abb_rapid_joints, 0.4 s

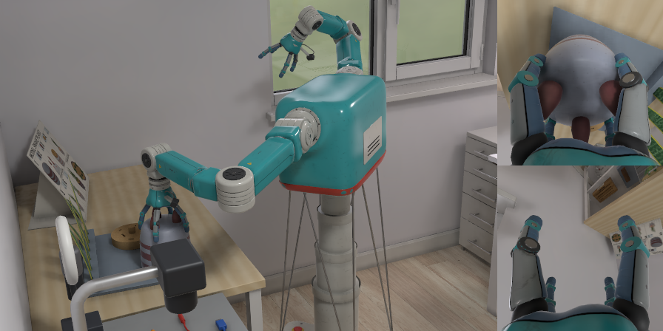R joints 97 91 -35 139 105 -98 30, 329 -278 434, 65 1 -76, 53 72 46, 126, tips 0 -73 123, 72 0 123, 0 72 123, -72 0 123. L joints -3 81 8 112 83 -96 -55, 327 524 125, 1 1 -100, -27 96 0, 121, tips 0 67 125, 66 0 124, 0 -68 124, -68 0 124. Torso joints 437. Base. Camera -674 1853 920, 44 -82 -35, -89 -46 -5
T_ROB_R: MoveAbsJ [96.7,91.1,-34.6,139.1,105.3,-98.2,29.6], vmax, fine, tool0;
T_ROB_R: g_MoveTo 126.1;
T_ROB_R: Set_thumb [0.0,-72.6,123.2];
T_ROB_R: Set_index [72.4,0.0,123.2];
T_ROB_R: Set_middle [0.0,72.4,123.3];
T_ROB_R: Set_ring [-72.5,0.0,123.2];
T_ROB_L: MoveAbsJ [-3.1,81.4,7.9,111.9,82.8,-95.9,-54.9], vmax, fine, tool0;
T_ROB_L: g_MoveTo 121.5;
T_ROB_L: Set_thumb [0.0,67.2,124.9];
T_ROB_L: Set_index [66.1,0.0,123.8];
T_ROB_L: Set_middle [0.0,-67.7,123.6];
T_ROB_L: Set_ring [-68.4,0.0,123.6];
Set_torso [437.0];
Set_base [0.0,0.0,0.0];

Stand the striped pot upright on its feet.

T_ROB_R: MoveAbsJ [96.4,91.7,-34.4,139.2,105.5,-97.9,29.2], vmax, fine, tool0;
T_ROB_R: Set_thumb [0.0,-72.5,123.2];
T_ROB_R: Set_index [72.3,0.0,123.3];
T_ROB_R: Set_middle [0.0,72.3,123.3];
T_ROB_R: Set_ring [-72.3,0.0,123.3];
T_ROB_L: MoveAbsJ [-3.0,82.6,9.7,112.3,84.6,-97.3,-54.6], vmax, fine, tool0;
T_ROB_L: g_MoveTo 106.2;
T_ROB_L: Set_thumb [0.0,30.9,126.4];
T_ROB_L: Set_index [6.1,-1.0,115.8];
T_ROB_L: Set_middle [0.0,-7.5,118.2];
T_ROB_L: Set_ring [-6.4,-1.0,117.6];
Set_base [0.1,0.0,0.0];
